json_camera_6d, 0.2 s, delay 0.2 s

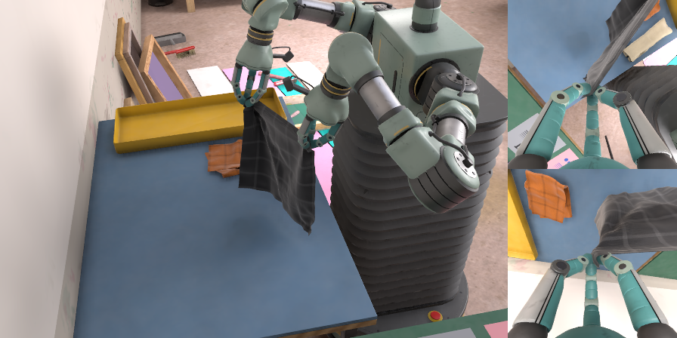R -19 -175 1274, -20 83 52, -10 51 -85, 0, tips 0 -7 148, 7 5 149, -7 1 148. L 124 -63 1121, -23 62 75, -11 -78 62, 0, tips 0 6 148, 9 -6 149, -6 -3 149. Base. Camera 961, -5 -78 -62
{"right": {"position": [-0.019, -0.175, 1.274], "rotation": [0.974, 0.227, 0.019, -0.103, 0.512, -0.853], "gripper": 0.000, "thumb": [0.000, -0.007, 0.148], "index": [0.007, 0.005, 0.149], "middle": [-0.007, 0.001, 0.148]}, "left": {"position": [0.124, -0.063, 1.121], "rotation": [-0.968, -0.058, -0.244, -0.109, -0.779, 0.618], "gripper": 0.000, "thumb": [0.000, 0.006, 0.148], "index": [0.009, -0.006, 0.149], "middle": [-0.006, -0.003, 0.149]}, "base": [0.000, 0.000, 0.000]}

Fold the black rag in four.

{"right": {"position": [-0.020, -0.170, 1.277], "rotation": [0.968, 0.250, 0.032, -0.099, 0.496, -0.863], "gripper": 0.017, "thumb": [0.000, 0.011, 0.137], "index": [-0.017, -0.010, 0.132], "middle": [0.016, -0.009, 0.131]}, "left": {"position": [0.123, -0.058, 1.123], "rotation": [-0.966, -0.067, -0.250, -0.107, -0.776, 0.621], "gripper": 0.019, "thumb": [0.000, -0.013, 0.137], "index": [-0.015, 0.009, 0.133], "middle": [0.019, 0.011, 0.132]}, "base": [0.000, 0.000, 0.000]}
